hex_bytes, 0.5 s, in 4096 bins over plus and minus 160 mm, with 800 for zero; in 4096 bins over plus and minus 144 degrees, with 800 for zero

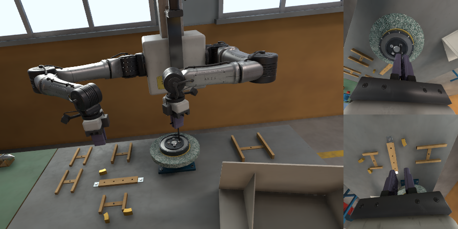R -301 447 641, 0 100 0, -14 0 99, 19. L -17 436 694, 0 100 0, 55 0 -83, 5. Base. Camera 627, -4 49 87, 100 9 0

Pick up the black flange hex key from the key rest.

800800800800800800CCD8068098077FE80348DFFF800800800
